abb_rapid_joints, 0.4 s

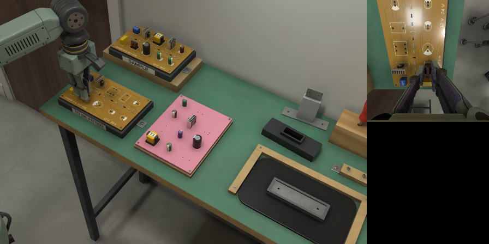R joints -83 100 80 91 80 99 67, 660 317 923, 0 0 -100, -98 -22 0, 14. Torso joints 618. Camera 250 -435 1728, 49 45 -75, 71 -71 4
MoveAbsJ [-82.7,99.8,80.3,91.4,79.8,99.4,67.1], vmax, fine, tool0;
g_MoveTo 14.2;
Set_torso [618.5];

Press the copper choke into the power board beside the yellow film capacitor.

MoveAbsJ [-82.7,99.2,81.0,91.7,80.4,98.8,67.0], vmax, fine, tool0;
g_MoveTo 6.5;
